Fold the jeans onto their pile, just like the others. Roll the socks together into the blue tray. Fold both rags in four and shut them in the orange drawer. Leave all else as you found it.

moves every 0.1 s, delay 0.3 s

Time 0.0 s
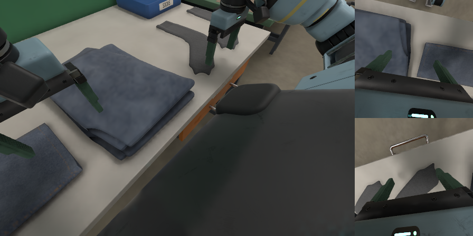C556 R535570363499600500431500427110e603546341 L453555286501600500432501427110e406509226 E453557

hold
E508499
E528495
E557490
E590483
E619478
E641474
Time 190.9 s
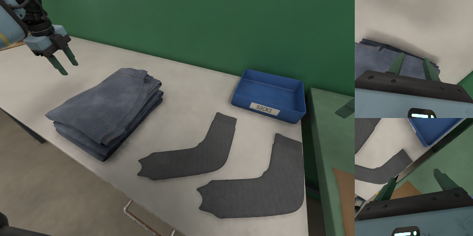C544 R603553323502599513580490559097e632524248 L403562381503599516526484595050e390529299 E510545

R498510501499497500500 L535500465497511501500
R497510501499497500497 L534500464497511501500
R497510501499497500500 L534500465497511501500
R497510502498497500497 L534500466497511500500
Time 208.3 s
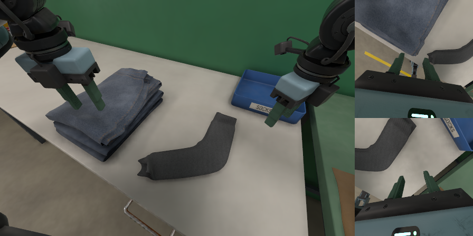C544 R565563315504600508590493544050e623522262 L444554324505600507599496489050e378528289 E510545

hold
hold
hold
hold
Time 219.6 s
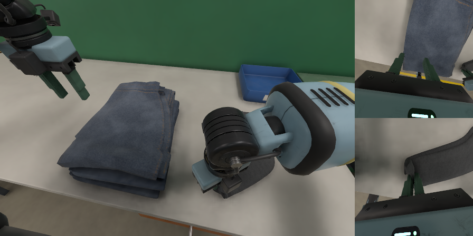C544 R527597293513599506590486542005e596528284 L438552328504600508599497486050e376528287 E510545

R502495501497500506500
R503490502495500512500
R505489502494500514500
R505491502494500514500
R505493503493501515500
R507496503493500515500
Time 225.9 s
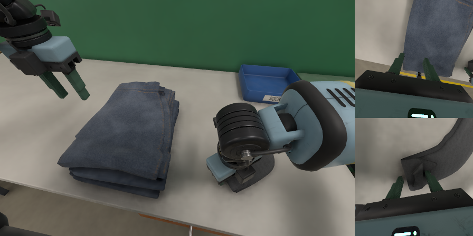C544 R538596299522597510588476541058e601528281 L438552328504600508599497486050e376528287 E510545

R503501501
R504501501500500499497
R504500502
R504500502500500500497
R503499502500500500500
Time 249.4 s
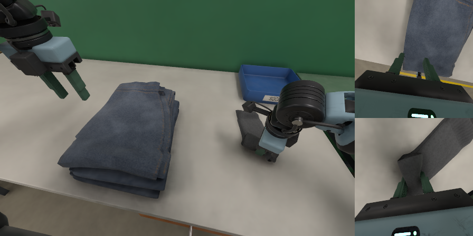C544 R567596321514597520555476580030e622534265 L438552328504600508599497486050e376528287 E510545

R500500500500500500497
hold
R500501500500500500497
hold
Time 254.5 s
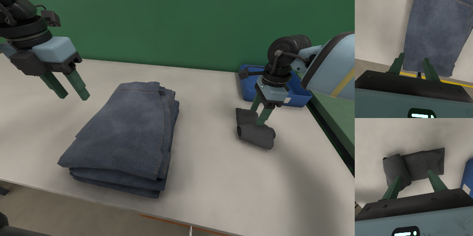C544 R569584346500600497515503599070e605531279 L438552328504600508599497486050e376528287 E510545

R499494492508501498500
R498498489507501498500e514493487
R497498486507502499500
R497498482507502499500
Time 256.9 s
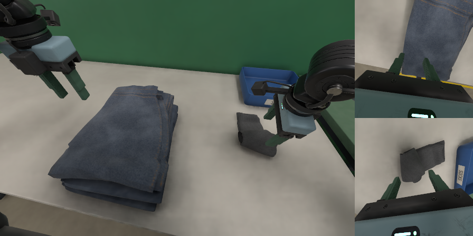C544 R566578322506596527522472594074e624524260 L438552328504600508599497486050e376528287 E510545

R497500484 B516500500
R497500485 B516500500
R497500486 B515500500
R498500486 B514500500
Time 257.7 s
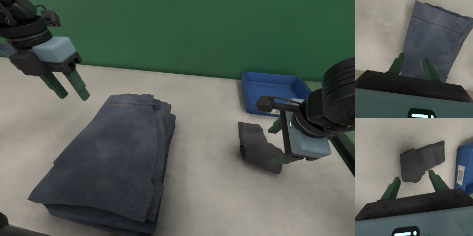C544 R563578309507596527522472593074e628524256 L438552328504600508599497486050e376528287 E510545

R499499494 B506500500
R499499495 B504500500
hold
R500500499
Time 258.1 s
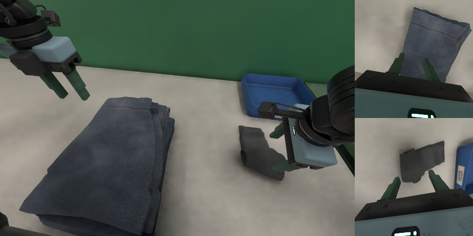C544 R563578305507596527522472594074e628524255 L438552328504600508599497486050e376528287 E510545

hold
hold
hold
hold
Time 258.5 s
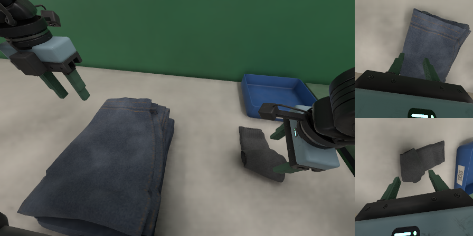C544 R563578305507596527522472594074e628524255 L438552328504600508599497486050e376528287 E510545

R499512500499502500505
R499523500498505501504
R499526500497506501500
R499523501498505500500
R499519500499503500500
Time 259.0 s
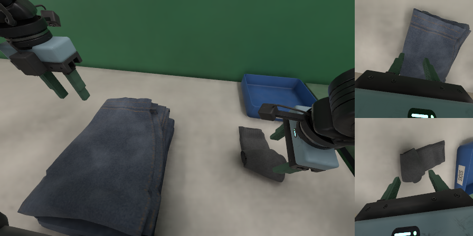C544 R563581305507596526524473593079e628526256 L438552328504600508599497486050e376528287 E510545

R500516500
R500514499
R500513499
R500510500
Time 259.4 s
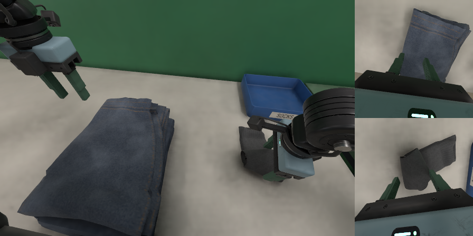C544 R562590305508597523530476592078e627530258 L438552328504600508599497486050e376528287 E510545

R500508500e500500501
hold
hold
hold
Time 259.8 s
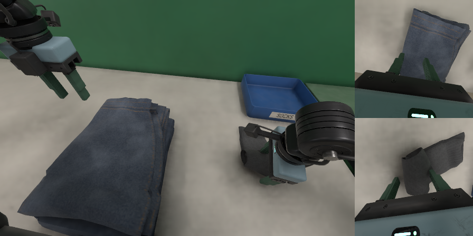C544 R562595305508597523530476592078e627532259 L438552328504600508599497486050e376528287 E510545

hold
R500501502500500500497
R501501503
R502501505500500500497
R502500504
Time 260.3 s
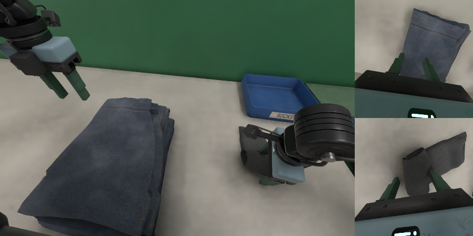C544 R562596305508597523530476592076e627532259 L438552328504600508599497486050e376528287 E510545

R501500504500500500497
R501500504
R501500504500500500497
R502500504
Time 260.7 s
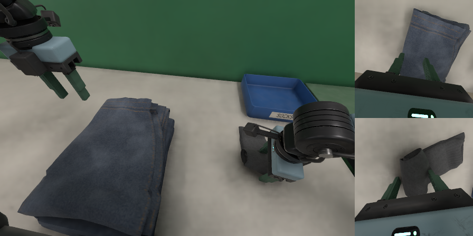C544 R563596307508597523530476592070e627532259 L438552328504600508599497486050e376528287 E510545

R502500504500500500497
R501499504
R501499504500500500497
R501500504
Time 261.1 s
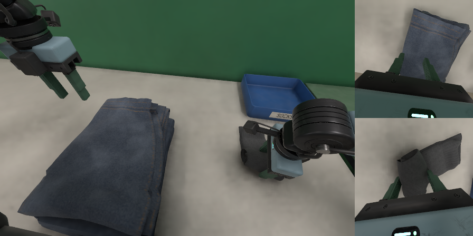C544 R564596308508597523530476592064e627532259 L438552328504600508599497486050e376528287 E510545

R501500504500500500497
R501500503
R501500502500500500497
hold
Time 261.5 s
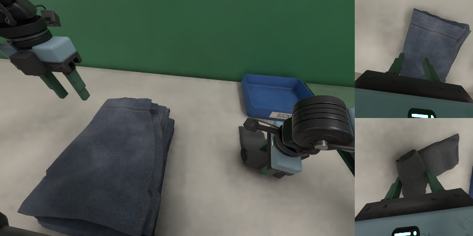C544 R564595310508597523530476592058e627532260 L438552328504600508599497486050e376528287 E510545

R500500500500500500497
hold
R500500500500500500497
hold
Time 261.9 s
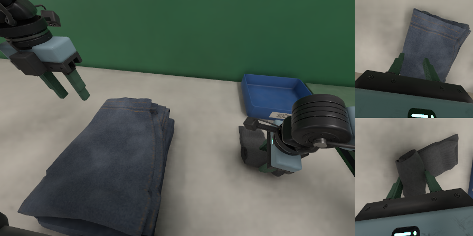C544 R564595311508597523530476592052e627532260 L438552328504600508599497486050e376528287 E510545

R500500500500500500497
hold
R500500500500500500497
hold
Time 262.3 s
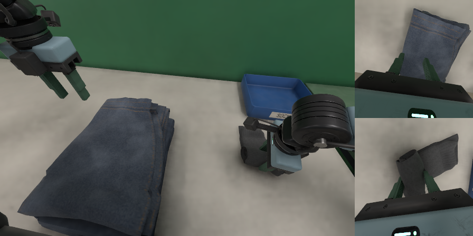C544 R564595311508597523530476592047e627532260 L438552328504600508599497486050e376528287 E510545

R500500500500500500497
hold
R500500500500500500497
hold
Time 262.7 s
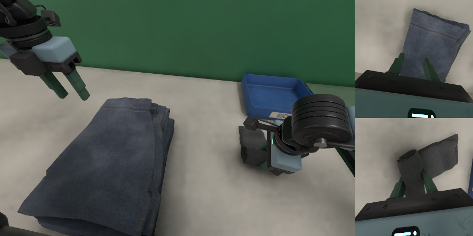C544 R564595311508597523530476592041e627532260 L438552328504600508599497486050e376528287 E510545

R500501500500500500497
hold
R500501500500500501497
hold
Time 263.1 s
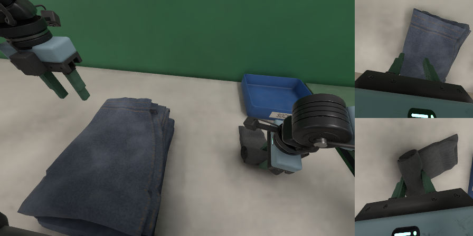C544 R564595311508597523530476592035e627532260 L438552328504600508599497486050e376528287 E510545

R500500500500500500497
hold
R500500500500500500497
hold
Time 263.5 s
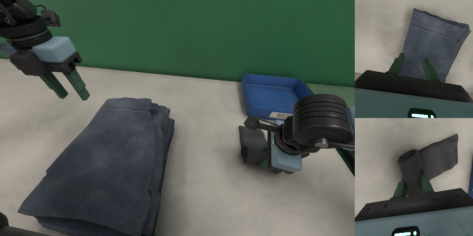C544 R564595311507597523530476592030e627532259 L438552328504600508599497486050e376528287 E510545

R500501500500500500497
hold
R500501500500500500497
hold
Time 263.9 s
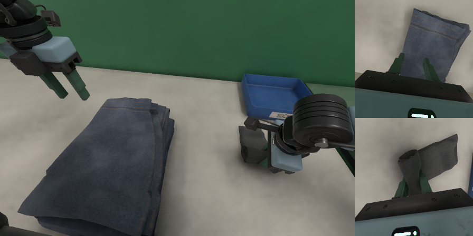C544 R564595311507597523530476592025e627532259 L438552328504600508599497486050e376528287 E510545

R500501500500500500497
hold
R500501500500500500497
hold
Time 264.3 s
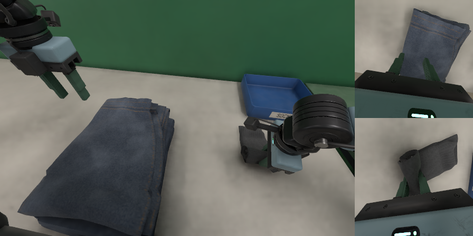C544 R564595311508597523530476592022e627532259 L438552328504600508599497486050e376528287 E510545

hold
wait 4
R501497503494499502500
R501494505488497503500
R500493507486496504497
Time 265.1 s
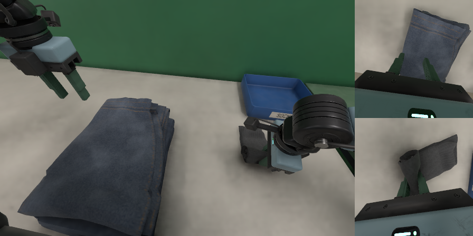C544 R564595311508597523530475592020e627532259 L438552328504600508599497486050e376528287 E510545

R499493507487496504500
R500494507487496504497
R500496507487496504500
R501498507486496503500
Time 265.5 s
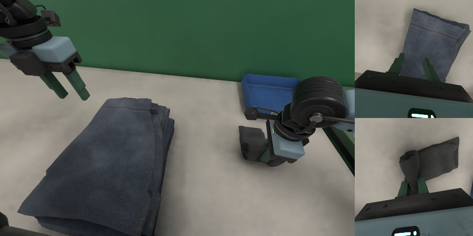C544 R564592313502600505526495596018e624532262 L438552328504600508599497486050e376528287 E510545

R501500507485496502500
R501500508485497502500e483502517
R501500508486497503500e482501517
R501500508486497503500
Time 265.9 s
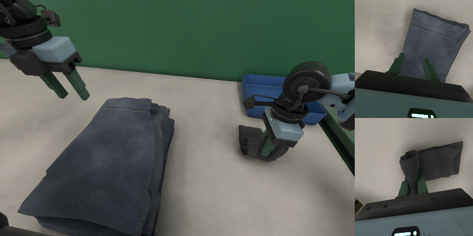C544 R564591316497599484520516597017e619533268 L438552328504600508599497486050e376528287 E510545

R502500508485496502500
R502501509485496502500
R501501509486497502500
R500500505492498502500
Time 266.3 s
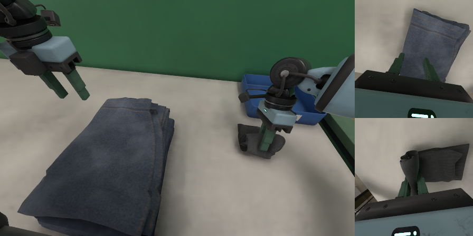C544 R565591319495593463514538591017e611534276 L438552328504600508599497486050e376528287 E510545

R500500501497499501500
hold
hold
hold
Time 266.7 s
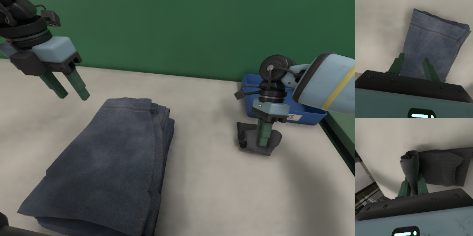C544 R565591322494587450510550586017e604537280 L438552328504600508599497486050e376528287 E510545

hold
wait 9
R501499505504500499505
R502498510509501499527
R502496512511501499500
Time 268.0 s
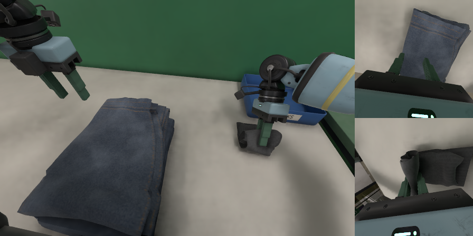C544 R565591322494587450510550586017e604537280 L438552328504600508599497486050e376528287 E510545

R502496512511501499530
R502497513511501498500
R502497514511501498509
R502497515510501498500
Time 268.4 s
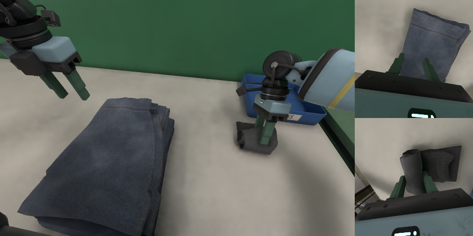C544 R566590326495593463512537592058e606535279 L438552328504600508599497486050e376528287 E510545

R503497515509501499500
R504497516509501499500
R504497516510502498505
R503496513510502498500
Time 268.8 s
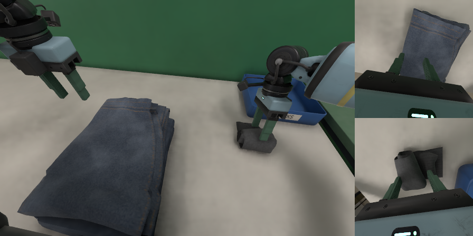C544 R567588333497597478514523596067e608533278 L438552328504600508599497486050e376528287 E510545

R502494509509501499500
R501489505508501499500
R500483502507500499503
R500480500507500499500
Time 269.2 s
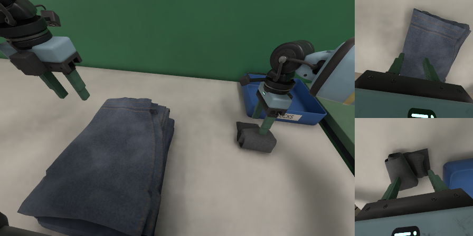C544 R568586338499600492517508598072e609531276 L438552328504600508599497486050e376528287 E510545

R500482498507500499508e507487492
R499490495505500499500
R498497493503500499509
R498500489502500499500
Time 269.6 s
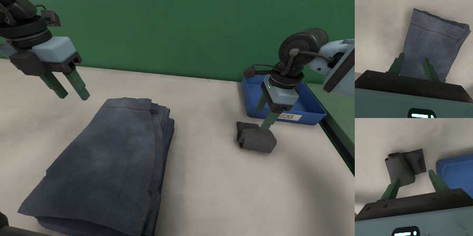C544 R568579338500600502517498598083e612526273 L438552328504600508599497486050e376528287 E510545

R498500486502500500508
R497501483502500500500
R496501482502500500500
R498501488
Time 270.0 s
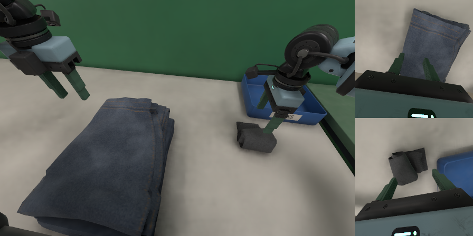C544 R567578334501600507517493598100e616525270 L438552328504600508599497486050e376528287 E510545

hold
hold
hold
R501502497502500507503
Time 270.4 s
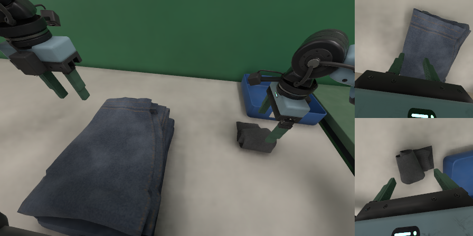C544 R567578329501600509517491598100e619525267 L438552328504600508599497486050e376528287 E510545

R503505494505499515497
R504507494506499518497
R502508495506499518497
R499508497506499518497
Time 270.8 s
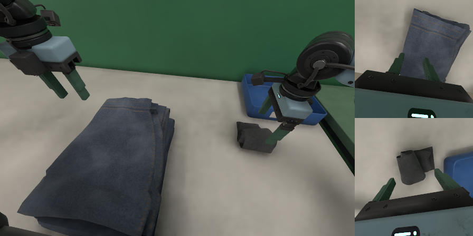C544 R567580328491599512518490598097e623528263 L438552328504600508599497486050e376528287 E510545

R499508498506499517500
R499509499504500511497
R499511500e504504494
R498513500
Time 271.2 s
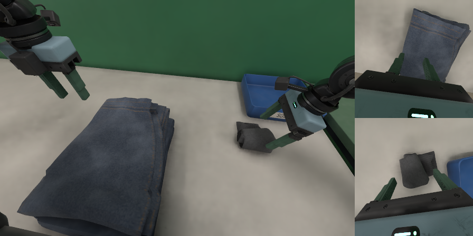C544 R567583326466592520519486597097e632536252 L438552328504600508599497486050e376528287 E510545

R498513500
R498515500
R497515501
R495516501
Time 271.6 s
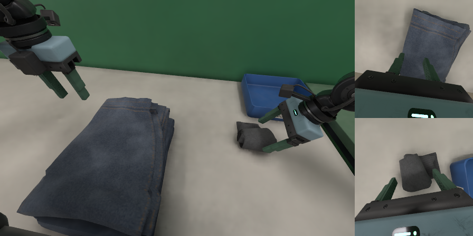C544 R566588326462590521520486597094e633538251 L438552328504600508599497486050e376528287 E510545

R493516501
R495510500
hold
R500502500
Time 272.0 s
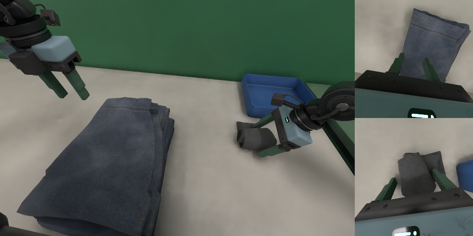C544 R564595327463590521520486597094e632541253 L438552328504600508599497486050e376528287 E510545

hold
R500502500500500500497
R500502502
R501501504500500500497
R501501506
R501500506501500500497
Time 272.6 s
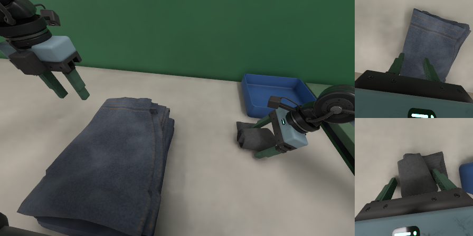C544 R564595327462590520519486597091e631541254 L438552328504600508599497486050e376528287 E510545

R501500506
R501500505501501500497
R501500505
R501500505500500500497
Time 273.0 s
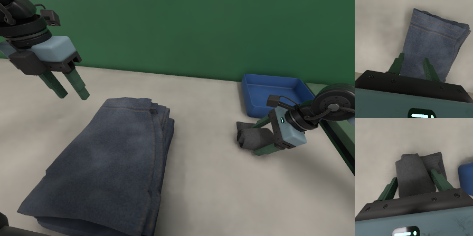C544 R564595328462590520519486597085e631541255 L438552328504600508599497486050e376528287 E510545

R501499505
R501499505501500500497
R501499505
R501500505500500500497
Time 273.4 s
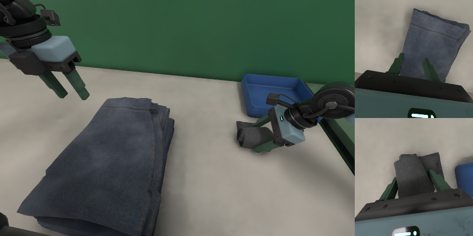C544 R565595330462590520520487597079e630541256 L438552328504600508599497486050e376528287 E510545

R501499505
R501499504500500500497
R501499504
R501500504500500500497
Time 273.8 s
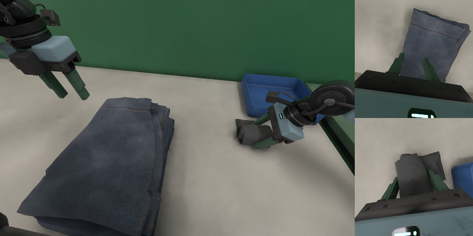C544 R565595333462590521520486597073e629541257 L438552328504600508599497486050e376528287 E510545

hold
R500500501500500500497
R500500500
R500500500500500500497
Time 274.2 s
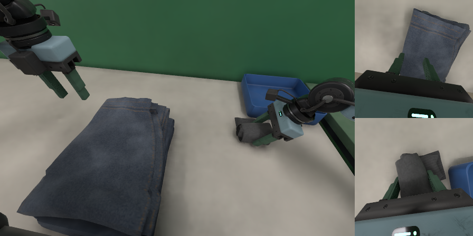C544 R566595334462590521520486597067e629542258 L438552328504600508599497486050e376528287 E510545

hold
R500500500500500500497
hold
R500500500500500500497
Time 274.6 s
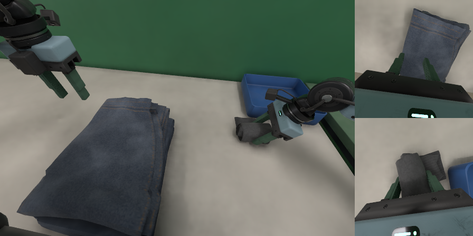C544 R566595334462590521520486597061e629542258 L438552328504600508599497486050e376528287 E510545

hold
R500500500500500500497
hold
R500500500500500500497
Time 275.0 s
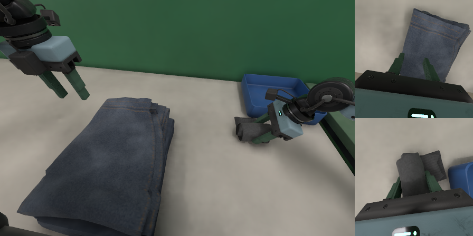C544 R566595334462590521520486597055e629542258 L438552328504600508599497486050e376528287 E510545

hold
R500500500500500500497
hold
R500501500500500500497
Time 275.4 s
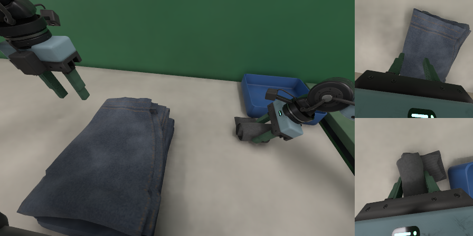C544 R566595334462590521520486597049e629542258 L438552328504600508599497486050e376528287 E510545

hold
R500501500500500500497
R500500500
R500500500500500500497
